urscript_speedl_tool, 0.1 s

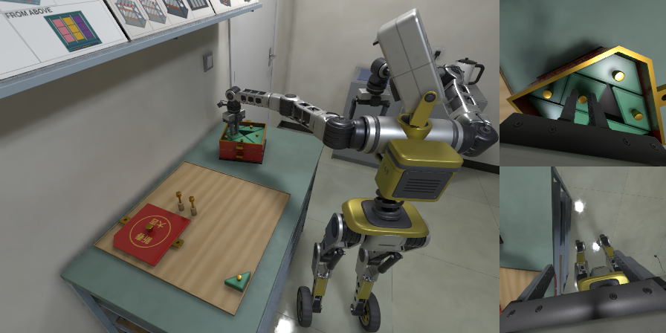R 488 511 972, 0 100 0, 100 0 -6, 110. L -67 708 1180, 0 100 0, 73 0 69, 21. Base. Camera 1664, 1 62 78, 100 -2 0

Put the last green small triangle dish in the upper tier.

speedl(in_tool([0.000, 0.000, 0.000, 0.00, 0.00, 0.00]), a=5) # right
rq_move(0) # right
speedl(in_tool([0.000, 0.000, 0.000, 0.00, 0.00, 0.00]), a=5) # left
rq_move(186) # left
set_base([0.000, 0.000, 0.00])
